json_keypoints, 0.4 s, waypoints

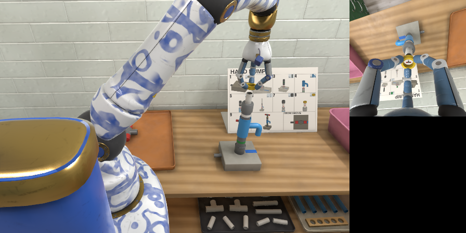R 379 -427 1096, 2 -3 -100, 71 70 -1, 25, tips 0 -19 145, 18 12 146, -18 10 146. Base. Camera -340 -145 1442, 84 -3 -54, -4 -100 -1
{"arm": {"points": [377.2, -422.7, 1216.4, 363.1, -442.3, 1096.7, 395.0, -410.7, 1096.2], "thumb": [0.0, -18.8, 145.3], "index": [18.1, 11.9, 145.5], "middle": [-18.3, 10.5, 145.6]}, "base": [0.0, 0.0, 0.000]}

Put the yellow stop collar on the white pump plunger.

{"arm": {"points": [374.3, -422.0, 1194.1, 366.9, -436.0, 1074.2, 388.5, -414.7, 1074.2], "thumb": [0.0, 7.7, 129.3], "index": [-15.7, -8.6, 119.4], "middle": [16.0, -9.3, 119.5]}}
